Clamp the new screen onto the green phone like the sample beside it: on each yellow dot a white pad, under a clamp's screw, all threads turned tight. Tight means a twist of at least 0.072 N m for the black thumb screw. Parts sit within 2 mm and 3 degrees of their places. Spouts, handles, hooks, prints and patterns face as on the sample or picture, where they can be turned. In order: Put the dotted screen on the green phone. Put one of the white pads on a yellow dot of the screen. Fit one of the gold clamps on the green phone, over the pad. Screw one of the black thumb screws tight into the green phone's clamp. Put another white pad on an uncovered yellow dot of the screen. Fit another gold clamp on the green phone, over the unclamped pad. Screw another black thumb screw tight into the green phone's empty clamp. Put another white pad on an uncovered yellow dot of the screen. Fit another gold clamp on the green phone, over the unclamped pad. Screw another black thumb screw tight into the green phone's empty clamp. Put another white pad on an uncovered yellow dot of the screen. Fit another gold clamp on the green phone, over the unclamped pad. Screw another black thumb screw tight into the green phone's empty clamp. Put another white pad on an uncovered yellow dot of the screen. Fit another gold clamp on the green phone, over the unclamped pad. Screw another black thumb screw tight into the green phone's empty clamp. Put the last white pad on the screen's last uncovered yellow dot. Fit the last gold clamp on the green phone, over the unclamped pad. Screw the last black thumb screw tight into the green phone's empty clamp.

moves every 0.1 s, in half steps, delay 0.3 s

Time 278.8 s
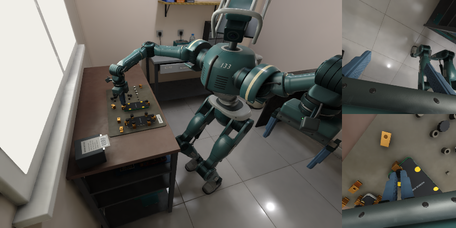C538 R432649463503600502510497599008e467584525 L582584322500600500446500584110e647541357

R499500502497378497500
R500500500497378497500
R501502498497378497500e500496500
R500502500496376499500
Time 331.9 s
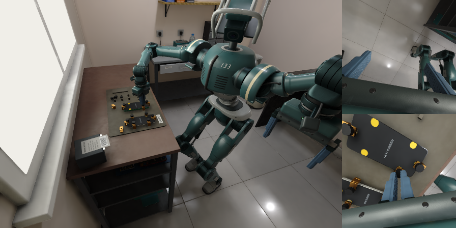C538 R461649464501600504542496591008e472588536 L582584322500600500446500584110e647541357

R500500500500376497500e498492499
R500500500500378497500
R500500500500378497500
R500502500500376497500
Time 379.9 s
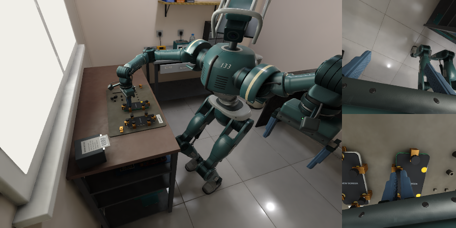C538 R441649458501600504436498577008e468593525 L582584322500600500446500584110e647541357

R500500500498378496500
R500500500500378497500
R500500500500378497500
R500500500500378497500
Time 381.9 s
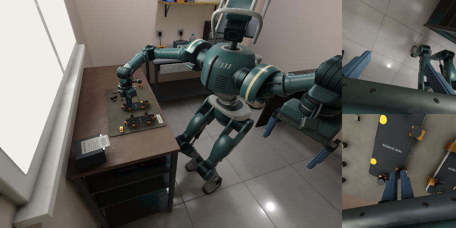C538 R442650458501600504577502437009e468590525 L582584322500600500446500584110e647541357

R502526507502616501500
R503526505503622500500
R503526505503624500500
R503526505503624500500e500506497
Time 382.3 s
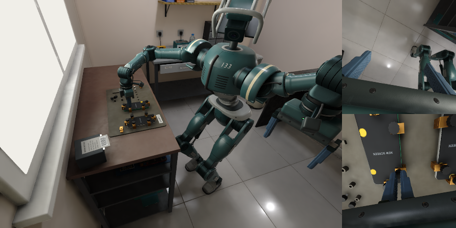C538 R442650458499600502534502406008e468590526 L582584322500600500446500584110e647541357

R503526505503624500500
R503528505503626500500
R503528505503624500500
R503528505503624500500
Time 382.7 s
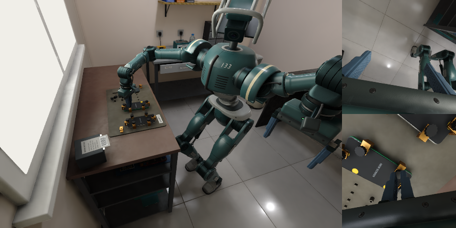C538 R441650458500600502448502415009e468591526 L582584322500600500446500584110e647541357

R503528503504624501500
R503528503504624501500
R502528504502624501500
R502528504502626501500
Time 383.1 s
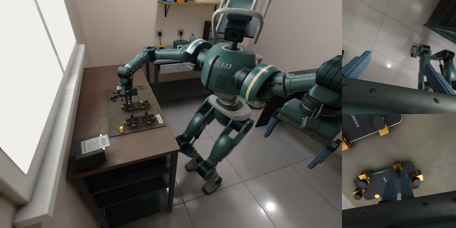C538 R442650458500600503401500488009e469592526 L582584322500600500446500584110e647541357

R502528504502626501500
R502528504502624501500e501510498
R502528504503624503500e501508498
R502528504504626501500e501510498
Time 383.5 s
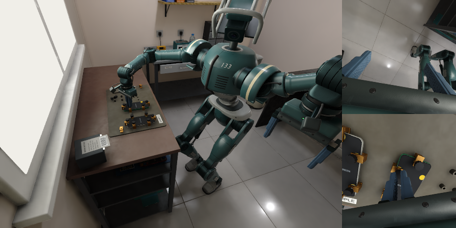C538 R442650458500600503429498570009e469594526 L583584322500600500446500584110e647541357

R502528504503624500500
R502528504503624500500
R502528504504624501500
R502528504504626501500
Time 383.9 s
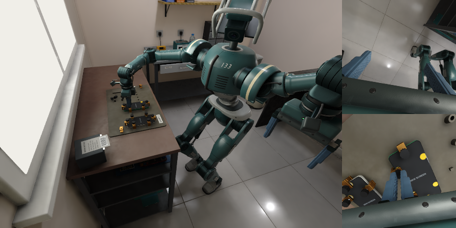C538 R442650458500600503511497599009e469594526 L583584322500600500446500584110e647541357

R502528504502622501500
R502528504502608501500
R502526504503590500500
R500512503504556498500
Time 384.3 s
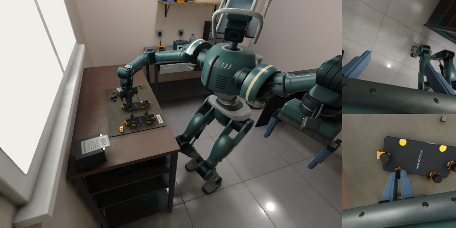C538 R442650458500600503584499554009e469596526 L583584322500600500446500584110e647541357

R499498502504516498500
R500494500501470498500
R500496500500432497500
R500498500500402497500e497488497
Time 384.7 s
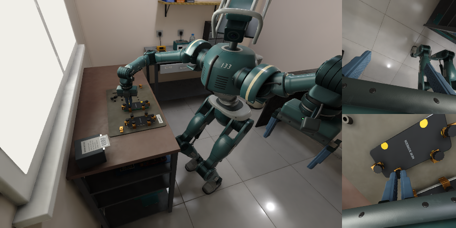C538 R442650458500600503600499504009e469597526 L582584322500600500446500584110e647541357

R498500499500384497500
R500500500500378497500
R500502500498378496500
R500500500498378496500
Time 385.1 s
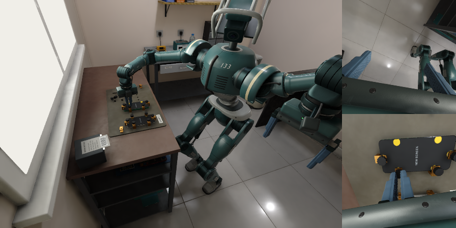C538 R441649458501600504583497555008e469596525 L582584322500600500446500584110e647541357

R500500500500378497500
R500500500500376497500
R500500500500376497500
R500500500500378497500e499488502
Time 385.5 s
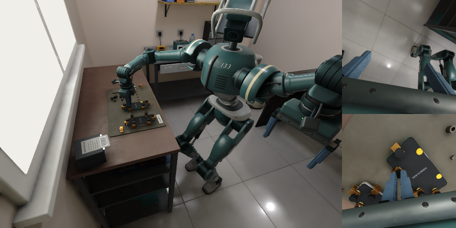C538 R441649458501600504510496599008e469595526 L582584322500600500446500584110e647541357

R500500500500376497500
R500500500498376496500
R500502500499376494500
R500502500500378497500
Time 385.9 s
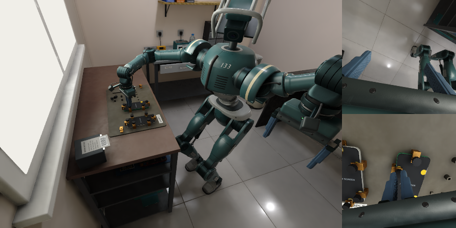C538 R441649458500600504428497570008e468594526 L582584322500600500446500584110e647541357

R500500500500378497500
R500500500500378497500
R500500500500376497500
R500500500500378497500
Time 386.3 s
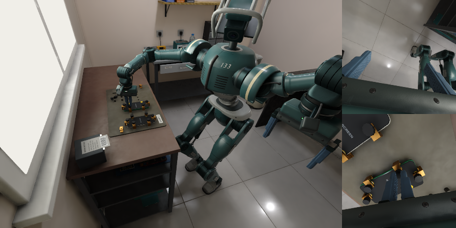C538 R442650458500600504401501487008e468593526 L582584322500600500446500584110e647541357

R500500500501378496500
R500500500501376496500e498492499
R500500500498378496500
R500500500498376496500
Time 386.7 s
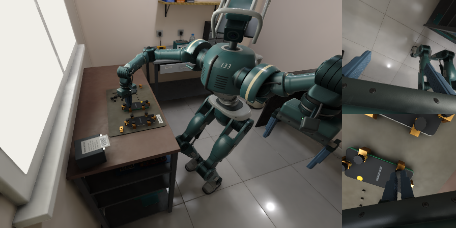C538 R442649458500600504448503414008e468592526 L582584322500600500446500584110e647541357

R500500500500378497500
R500500500500390497500
R500500500500412497500
R500500500501448498500
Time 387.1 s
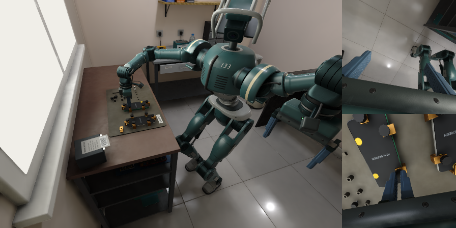C538 R442649458501600503535503406008e468591526 L582584322500600500446500584110e647541357

hold
hold
R500502500500500500500
hold
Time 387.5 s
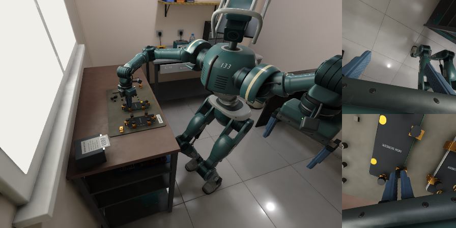C538 R442649458501600504577502437008e468591526 L582584322500600500446500584110e647541357

R500502500
R500510503
R500518503500506500500
R502522504500534500500e502504504
R502526504502566501500e502504504
